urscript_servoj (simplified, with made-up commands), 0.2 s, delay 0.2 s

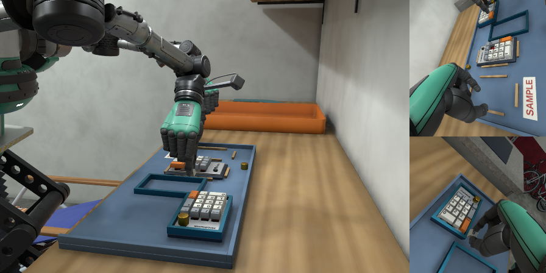R joints 109 18 -116 84 -86 105 -17, 498 -134 90, -1 0 -100, -21 -98 0, 3, tips 15 33 124, 16 58 125, 6 45 63, -10 42 56, -22 41 51. L joints 94 62 -92 93 114 -57 -47, 529 217 115, 1 0 -100, -34 94 0, 15, tips 15 -26 125, 15 -68 125, 7 -44 74, -10 -40 66, -22 -39 60. Torso joints 235. Base. Camera 498 -824 347, 4 96 -27, 100 -5 -1
right: servoj([1.9031, 0.3113, -2.0271, 1.4628, -1.5016, 1.8316, -0.2938])
right: rq_move(247)
right: set_thumb([0.015, 0.033, 0.124])
right: set_index([0.016, 0.058, 0.125])
right: set_middle([0.006, 0.045, 0.063])
right: set_ring([-0.010, 0.042, 0.056])
right: set_little([-0.022, 0.041, 0.051])
left: servoj([1.6351, 1.0821, -1.5977, 1.6319, 1.9844, -0.9938, -0.8244])
left: rq_move(215)
left: set_thumb([0.015, -0.026, 0.125])
left: set_index([0.015, -0.068, 0.125])
left: set_middle([0.007, -0.044, 0.074])
left: set_ring([-0.010, -0.040, 0.066])
left: set_little([-0.022, -0.039, 0.060])
set_torso([0.235])
set_base([0.000, 0.000, 0.0000])

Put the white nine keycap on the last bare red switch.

right: servoj([1.9568, 0.2016, -2.0592, 1.6160, -1.7666, 1.6116, -0.7200])
right: rq_move(255)
right: set_thumb([0.018, 0.047, 0.120])
right: set_index([0.018, 0.045, 0.121])
right: set_middle([0.006, 0.044, 0.063])
right: set_little([-0.021, 0.041, 0.052])
left: servoj([1.6339, 1.0817, -1.5978, 1.6308, 1.9851, -0.9929, -0.8255])
left: set_thumb([0.015, -0.026, 0.124])
left: set_little([-0.021, -0.039, 0.059])
set_base([0.000, 0.000, 0.0001])
